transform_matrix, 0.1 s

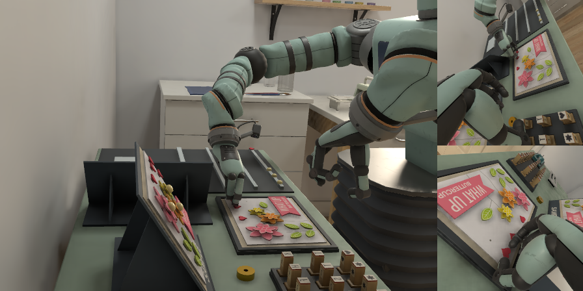R 481 85 807, 0 0 -100, 0 100 0, 10, tips 14 22 90, 15 53 89, 5 37 55. L 397 360 935, 0 0 -100, -47 88 0, 25, tips 13 -13 91, 13 -65 92, 6 -36 63. Base. Camera 658 920 1152, -17 -95 -26, -99 16 5
right matrix: -1.000 -0.001 0.001 0.481 -0.001 1.000 0.001 0.085 -0.001 0.001 -1.000 0.807; gripper: 0.010; thumb: 0.014 0.022 0.090; index: 0.015 0.053 0.089; middle: 0.005 0.037 0.055
left matrix: -0.880 -0.475 0.002 0.397 -0.475 0.880 0.000 0.360 -0.002 -0.001 -1.000 0.935; gripper: 0.025; thumb: 0.013 -0.013 0.091; index: 0.013 -0.065 0.092; middle: 0.006 -0.036 0.063
base: 0.000 0.000 0.000

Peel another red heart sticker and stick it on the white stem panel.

right matrix: -1.000 0.000 -0.001 0.481 0.000 1.000 -0.003 0.085 0.001 -0.003 -1.000 0.806; gripper: 0.012; index: 0.014 0.056 0.091
left matrix: -0.880 -0.475 0.002 0.398 -0.475 0.880 0.000 0.360 -0.002 -0.001 -1.000 0.935; gripper: 0.026
